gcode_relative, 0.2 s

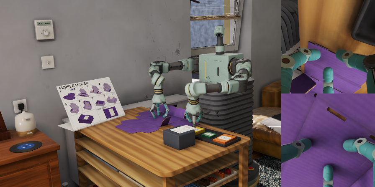R 569 -53 760, 1 0 -100, -100 1 -1, 56, tips 0 -39 145, 31 18 144, -28 17 144. L 544 240 775, -30 -30 -91, 64 64 -42, 30, tips 0 23 146, 20 -12 147, -20 -11 146. Base. Camera 1780 1462 1312, -56 -80 -20, -81 58 -6

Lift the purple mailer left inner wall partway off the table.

T1 G91 G1 X0.0 Y0.0 Z0.0 A0.0 B0.0 C0.0 S68.5
T2 G91 G1 X0.9 Y-6.8 Z-1.0 A0.0 B0.0 C0.0 S29.9
